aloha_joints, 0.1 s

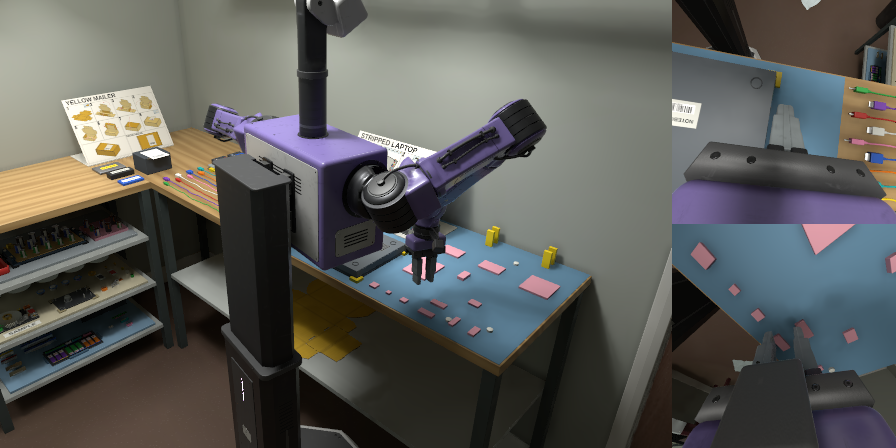R joints 122 20 37 131 -72 -53 32, 316 -120 75, -4 -7 -100, 97 -26 -2, 28. L joints 109 95 46 115 -44 -120 72, 250 423 80, -56 -9 -82, -17 99 0, 0. Torso joints 842. Base. Camera -588 -958 840, 53 72 -45, 81 -59 1
[1.897, 1.659, 0.801, 2.010, -0.767, -2.102, 1.255, 0.00, 2.134, 0.348, 0.654, 2.288, -1.250, -0.917, 0.561, 0.30, 0.842, 0.000, 0.000, 0.000]

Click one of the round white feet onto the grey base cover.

[1.898, 1.661, 0.802, 2.014, -0.767, -2.105, 1.260, 0.00, 2.205, 0.737, 0.453, 2.422, -1.492, -0.840, 0.004, 0.30, 0.842, 0.000, 0.000, 0.000]
